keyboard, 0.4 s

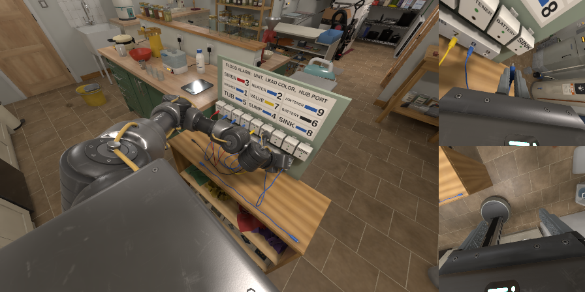R 510 303 -136, 0 100 0, 67 0 -74, 110. L 261 517 398, 75 56 34, 64 -51 -58, 11. Base. Head 48 47. Camera 745, 0 73 68, 100 0 0

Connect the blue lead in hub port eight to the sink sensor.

L> d38 f21 w22 k2 e1 l2 x11
